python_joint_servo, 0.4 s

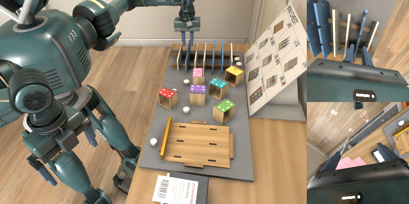R joints 111 52 -89 118 -70 99 -112, 373 -195 258, 0 0 -100, 0 100 0, 110. L joints 104 119 -99 113 -95 95 -72, 216 562 119, 1 0 -100, -91 -41 -1, 24. Torso joints 361. Base. Camera 749 -303 706, -50 54 -68, 79 60 -11
right.servo_j([1.933, 0.905, -1.550, 2.054, -1.227, 1.734, -1.962])
right.gripper.move(0.110)
left.servo_j([1.815, 2.083, -1.732, 1.969, -1.663, 1.659, -1.253])
left.gripper.move(0.024)
torso.move(0.361)
base.move(0.000, 0.000, 0.000)

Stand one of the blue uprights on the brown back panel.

right.servo_j([1.932, 0.906, -1.550, 2.055, -1.228, 1.733, -1.962])
left.servo_j([1.820, 2.088, -1.864, 1.957, -1.714, 1.542, -1.254])
